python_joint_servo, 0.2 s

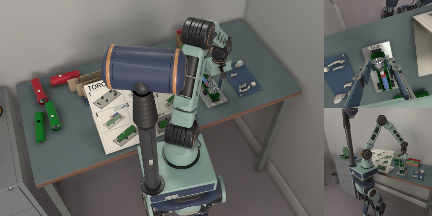R joints 29 23 -9 116 6 41 -51, 373 -253 89, 0 0 -100, -18 98 0, 42. Torso joints 404. Base. Camera -670 190 1355, 61 -11 -79, -21 -98 -3
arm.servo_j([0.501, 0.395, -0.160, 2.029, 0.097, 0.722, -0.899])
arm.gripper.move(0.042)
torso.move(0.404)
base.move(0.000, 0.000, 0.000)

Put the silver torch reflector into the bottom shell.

arm.servo_j([0.502, 0.411, -0.158, 2.033, 0.101, 0.703, -0.901])
arm.gripper.move(0.032)
